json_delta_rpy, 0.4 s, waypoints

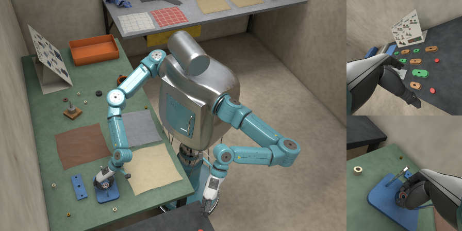R 589 -45 34, 1 0 -100, 91 -42 1, 23, tips 15 26 125, 21 61 125, 4 67 125. L 400 430 282, 0 0 -100, -88 -47 0, 96, tips 15 12 123, 21 -106 124, 4 -106 125. Base. Camera 996 785 1512, -49 -47 -73, -72 70 3

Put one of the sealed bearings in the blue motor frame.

{"right": {"position": {"x": -0.3, "y": -0.1, "z": -0.2}, "rotation": {"roll": 0.0, "pitch": 0.1, "yaw": 0.0}, "grip": 0.33, "thumb": {"thumb_x": 0.0, "thumb_y": -5.1, "thumb_z": -0.1}, "index": {"index_x": 0.1, "index_y": 7.6, "index_z": 0.1}, "middle": {"middle_x": 0.0, "middle_y": 6.1, "middle_z": 0.1}}, "left": {"position": {"x": 0.1, "y": 0.1, "z": 0.0}}, "base": {"forward": -0.1, "left": -0.1, "turn_left": 0.0}}
